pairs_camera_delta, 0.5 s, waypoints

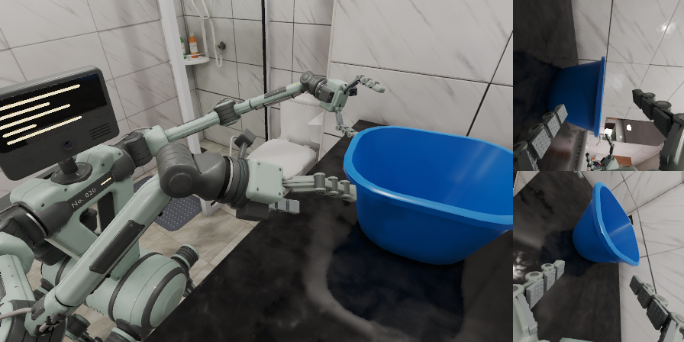R 109 50 476, 85 22 49, 53 -26 -81, 116. L 294 -144 743, 50 54 -68, 23 -84 -49, 116. Camera 1436, -4 -81 -58

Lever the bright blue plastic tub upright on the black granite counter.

done
